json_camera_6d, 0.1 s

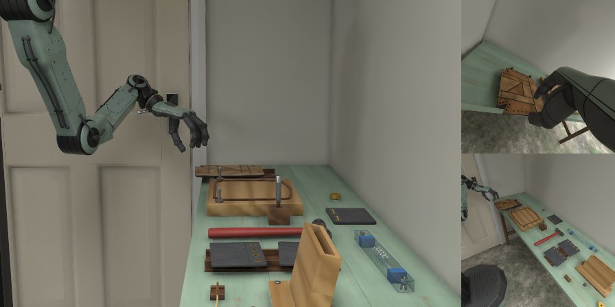R -133 -28 1889, 28 96 3, 87 -24 -43, 53, tips 20 28 149, 27 82 150, 5 118 150, -16 85 145. Base. Camera 1210, 0 -99 -16
{"arm": {"position": [-0.133, -0.028, 1.889], "rotation": [0.409, -0.148, 0.901, 0.870, -0.237, -0.433], "gripper": 0.053, "thumb": [0.020, 0.028, 0.149], "index": [0.027, 0.082, 0.150], "middle": [0.005, 0.118, 0.150], "ring": [-0.016, 0.085, 0.145]}, "base": [0.000, 0.000, 0.000]}

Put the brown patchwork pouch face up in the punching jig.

{"arm": {"position": [-0.134, -0.028, 1.889], "rotation": [0.415, -0.148, 0.897, 0.866, -0.238, -0.440], "gripper": 0.046, "thumb": [0.020, 0.031, 0.149], "index": [0.027, 0.081, 0.150], "middle": [0.005, 0.109, 0.150], "ring": [-0.016, 0.083, 0.146]}, "base": [0.000, 0.000, 0.000]}
